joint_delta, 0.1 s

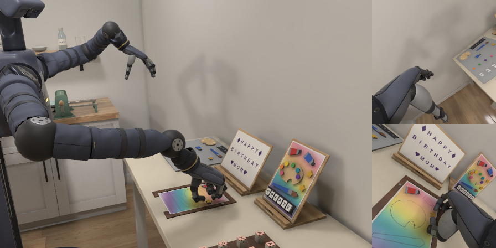R joints 45 74 -58 87 68 -43 19, 558 -490 5, 0 0 -100, 100 -4 0, 9, tips 17 30 107, 18 62 108, 7 45 62, -10 43 56, -22 42 51. L joints 98 49 -71 120 72 -96 67, 498 168 280, 0 0 -100, -100 0 0, 96, tips 15 12 123, 21 -106 124, 4 -106 125, -13 -107 122, -28 -104 102. Torso joints 634. Camera 254 -1282 495, 28 91 -29, 95 -30 -4

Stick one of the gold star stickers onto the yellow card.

R483528499523508516506505t500496500i499505500m500499506r500498504l500498504
